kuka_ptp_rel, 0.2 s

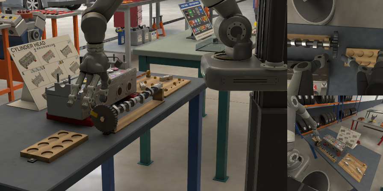R joints -4 29 8 112 -18 46 -60, 550 96 138, 0 0 -100, 43 90 0, 37, tips 0 -32 176, 30 125 157, 0 28 178, -30 125 157. Torso joints 806. Base. Camera 327 1646 614, 3 -96 -29, -100 -3 -1

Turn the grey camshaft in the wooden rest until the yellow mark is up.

PTP_REL {A1 -0.17, A2 1.81, A3 -0.21, A4 0.08, A5 0.16, A6 -2.19, A7 0.96}
GRIP(28.3)
SET_thumb({thumb_x 0.0, thumb_y 4.2, thumb_z -0.9})
SET_middle({middle_x 0.0, middle_y -4.0, middle_z -1.0})
